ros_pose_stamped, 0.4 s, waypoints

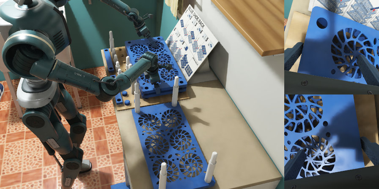R 547 44 73, 17 27 -95, 14 -96 -25, 110. L 569 428 75, 52 -13 -84, 15 -96 24, 110. Base. Camera 390 -1112 1086, 5 73 -69, 100 -8 -1
right_pose: {position: {x: 0.5474, y: 0.0439, z: 0.0727}, orientation: {x: -0.985, y: -0.058, z: -0.096, w: 0.134}}
right_gripper: {position: 0.1100}
left_pose: {position: {x: 0.5691, y: 0.4279, z: 0.0748}, orientation: {x: 0.954, y: 0.104, z: 0.262, w: 0.098}}
left_gripper: {position: 0.1100}
base: {forward: 0.0000, left: 0.0000, turn_left: 0.000}

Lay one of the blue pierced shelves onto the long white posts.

right_pose: {position: {x: 0.5458, y: 0.0536, z: 0.1223}, orientation: {x: -0.983, y: -0.061, z: -0.097, w: 0.143}}
left_pose: {position: {x: 0.5695, y: 0.4175, z: 0.1227}, orientation: {x: 0.954, y: 0.102, z: 0.262, w: 0.106}}
left_gripper: {position: 0.1099}
base: {forward: -0.0002, left: 0.0001, turn_left: 0.000}
